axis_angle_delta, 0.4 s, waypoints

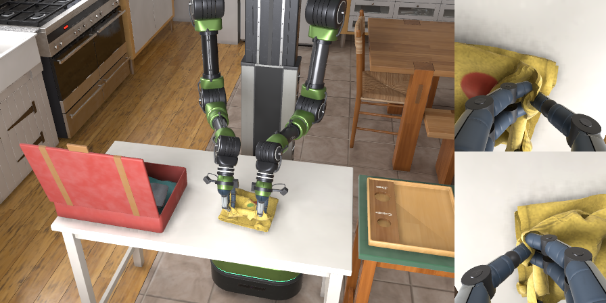R 517 -37 68, -8 7 -99, -100 3 8, 0, tips 0 -7 146, 12 3 147, -12 4 147. L 519 82 67, -8 -7 -99, 100 4 -8, 0, tips 0 7 145, 12 -6 147, -12 -4 146. Base. Camera 1838 304 1232, -80 -21 -56, -24 97 -1

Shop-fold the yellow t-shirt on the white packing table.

right position: 2.3 -0.3 -2.1; rotation: 0.15 0.93 -0.33 1.4; thumb: 0.0 3.2 -2.2; index: 0.0 -2.5 -1.5; middle: 0.0 -2.6 -1.5
left position: 2.4 -0.2 -2.0; rotation: -0.21 0.88 0.43 1.2; gripper: 0.1; thumb: 0.0 -3.1 -2.0; index: 0.0 2.8 -1.6; middle: 0.0 2.2 -1.3
